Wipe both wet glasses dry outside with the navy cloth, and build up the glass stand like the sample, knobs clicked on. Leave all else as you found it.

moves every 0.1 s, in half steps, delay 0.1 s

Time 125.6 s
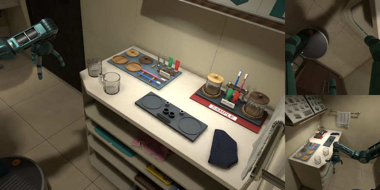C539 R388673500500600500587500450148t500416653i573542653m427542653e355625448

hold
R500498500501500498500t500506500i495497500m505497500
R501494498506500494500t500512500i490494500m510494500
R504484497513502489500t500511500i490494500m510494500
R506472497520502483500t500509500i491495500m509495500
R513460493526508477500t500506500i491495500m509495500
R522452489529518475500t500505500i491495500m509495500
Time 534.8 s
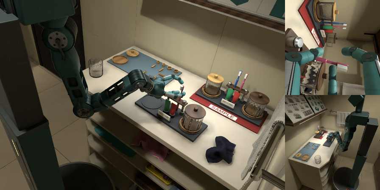C539 R555667464597516521523412459054t500465652i531518653m469518653e448678438

R496500499
hold
R494498497
R491498497
R480496495
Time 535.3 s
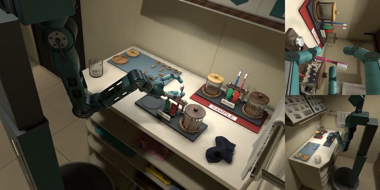C539 R554667464596516521523412459056t500464652i531518652m469518653e447678438

R470494494
R465494494
R466494492
R474496495
R486498497
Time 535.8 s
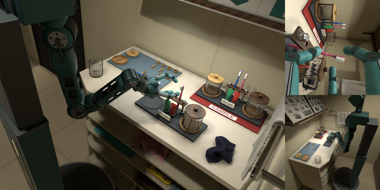C539 R546666462597516521523412459056t500464652i531518652m469518653e440679437

R494500500
hold
hold
R506500500i499499500m501499500
R514502503t500505499i493496498m507496498
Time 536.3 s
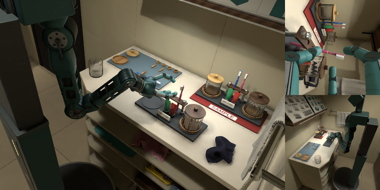C539 R545665462597516521523412459056t500464652i531518652m469518653e440679437

R528504505t500502500i498499500m502499500
R537506508t500504499i496497499m505497499
R538506506t500510497i489493496m512493496
R534506505t500502500i498499500m502499500
R524504504t500498501i503502501m497502501
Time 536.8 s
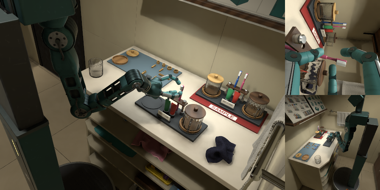C539 R553667463597516521523412459034t500473650i521512650m479512650e447678438

R516502504
R507502501
hold
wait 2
Rt500505500i496498500m504498500
Rt500510500i491495500m509495500
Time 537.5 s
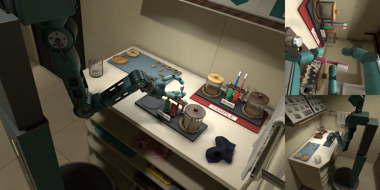C539 R556667464597516521523412459047t500468652i528516652m473516652e448678438

R499500501t500511500i491495500m510494500
Rt500502500i499499500m501500500
Rt500505498i494496497m506496497
Rt500502500i499499500m502499500
Rt500503501i498499501
